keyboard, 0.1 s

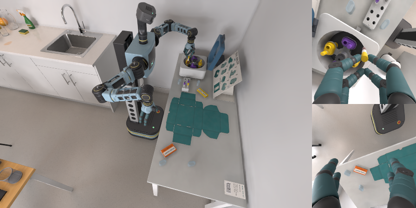R -52 823 545, 0 100 0, 56 0 83, 112, tips 19 -66 131, 19 66 131, -19 66 131, -19 -66 131. L 303 865 1265, 0 100 -1, -96 0 -27, 10, tips 19 14 130, 19 -12 130, -19 -5 130, -19 6 130. Base. Camera 1094, -1 79 61, 100 1 0

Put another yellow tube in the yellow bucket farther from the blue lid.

L> d5 f1 w21 e1 x10
